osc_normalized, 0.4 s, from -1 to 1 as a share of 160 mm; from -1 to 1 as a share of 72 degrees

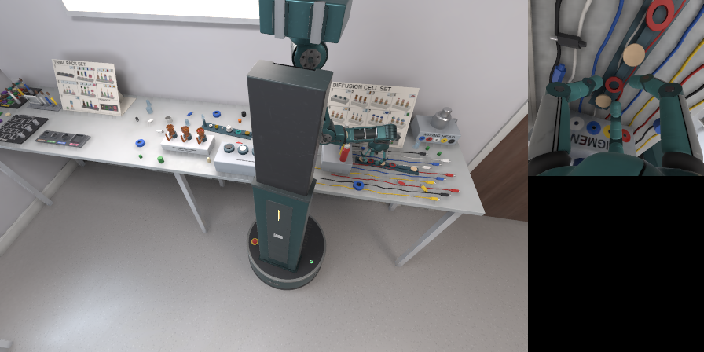R 276 -331 36, 0 0 -100, -100 -7 0, 45, tips 0 -31 152, 27 15 153, -27 15 152. Base. Camera -693 -166 986, 57 25 -79, 36 -93 -3

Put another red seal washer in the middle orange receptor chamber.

[-0.003, -0.001, -0.056, -0.001, 0.007, 0.000, 0.39, 0.000, 0.000, 0.000, 0.000, 0.000, 0.000, 0.000, 0.000, 0.000, 0.000, 0.000, 0.000]
